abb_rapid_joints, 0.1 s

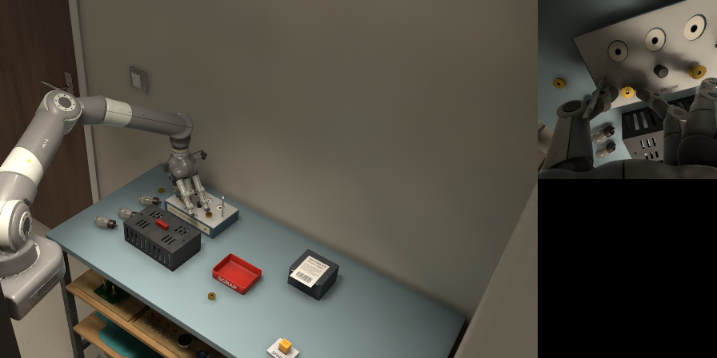R joints -22 74 -59 72 36 79 62, 719 -115 77, -4 -6 -100, -54 -84 7, 29, tips 0 -27 175, 30 120 161, 0 26 178, -30 121 160. Torso joints 873. Base. Camera -629 -861 1272, 77 25 -58, 37 -93 9
MoveAbsJ [-22.1,73.7,-58.9,71.9,36.2,79.2,62.3], vmax, fine, tool0;
g_MoveTo 29.3;
Set_thumb [0.0,-27.1,175.4];
Set_index [30.3,119.7,161.4];
Set_middle [0.0,25.5,177.9];
Set_ring [-30.3,121.0,159.6];
Set_torso [873.3];
Set_base [0.0,0.0,0.0];

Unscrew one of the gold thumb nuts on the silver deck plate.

MoveAbsJ [-22.1,73.9,-58.8,71.8,36.2,79.1,62.3], vmax, fine, tool0;
g_MoveTo 31.3;
Set_thumb [0.0,-29.0,176.3];
Set_index [30.3,122.3,158.5];
Set_middle [0.0,25.3,178.0];
Set_ring [-30.3,121.9,158.7];
